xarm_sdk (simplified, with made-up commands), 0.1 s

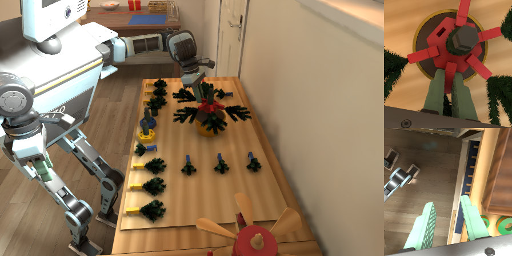R 383 -269 248, 0 0 -100, 79 -62 0, 34. L 492 343 155, 31 3 -95, 3 -100 -2, 11. Base. Camera 890 -481 700, -37 70 -61, 88 47 0
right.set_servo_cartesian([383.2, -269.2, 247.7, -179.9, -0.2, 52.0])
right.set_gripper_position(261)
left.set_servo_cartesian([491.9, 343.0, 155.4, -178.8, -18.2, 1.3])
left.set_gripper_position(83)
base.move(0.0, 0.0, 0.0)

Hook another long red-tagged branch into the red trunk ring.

right.set_servo_cartesian([383.2, -269.3, 247.7, -179.9, -0.2, 52.0])
left.set_servo_cartesian([491.5, 343.9, 150.4, -178.8, -18.2, 1.4])
left.set_gripper_position(184)
